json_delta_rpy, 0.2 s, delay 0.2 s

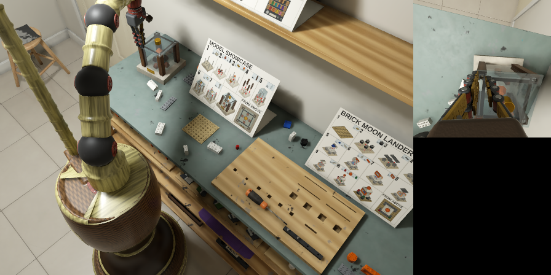R 523 562 190, -1 0 -100, 92 40 -1, 15. Base. Camera -65 -753 1298, 35 47 -81, 79 -61 -1

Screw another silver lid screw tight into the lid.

{"arm": {"position": {"x": 1.0, "y": 2.9, "z": 0.0}, "rotation": {"roll": -0.1, "pitch": -0.2, "yaw": 25.6}}}
